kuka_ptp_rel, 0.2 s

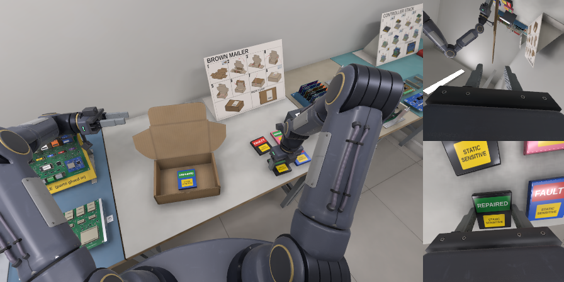R joints 11 42 -20 101 -10 30 -25, 436 -372 814, 0 0 -100, 15 -99 0, 72. L joints 21 57 -5 60 64 102 78, 578 198 1049, -2 -100 -1, 92 -1 -38, 44. Torso joints 537. Base. Head -10 52. Camera 48 -13 1544, 61 -11 -79, -17 -98 0

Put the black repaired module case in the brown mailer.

R: PTP_REL {A1 -1.33, A2 -3.05, A3 -0.43, A4 0.54, A5 -0.35, A6 2.67, A7 0.27}
R: GRIP(68.3)
L: PTP_REL {A1 0.01, A2 -0.05, A3 0.00, A4 0.08, A5 -0.01, A6 0.00, A7 -0.05}
